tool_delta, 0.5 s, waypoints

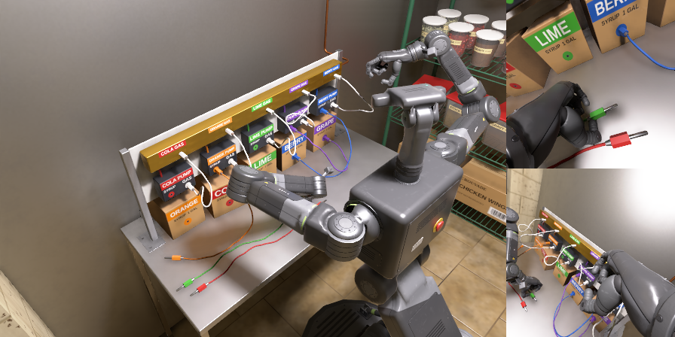R 387 646 1211, -46 88 -12, -86 -41 31, 19, tips 16 23 106, 17 70 108, 6 44 74, -10 40 66, -22 39 59. L 129 1091 1077, 17 97 17, 73 0 -69, 18, tips 17 -24 106, 17 -70 108, 6 -43 74, -10 -40 66, -21 -39 59. Base. Camera 1103, -4 64 77, 100 6 0

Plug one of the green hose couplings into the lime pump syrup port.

R501500500500500500501t500499500i500501500m500500500r500500499l500500499 L498498518500500501498t500498500i500502500m500500500r500500500l501500499 B500500500
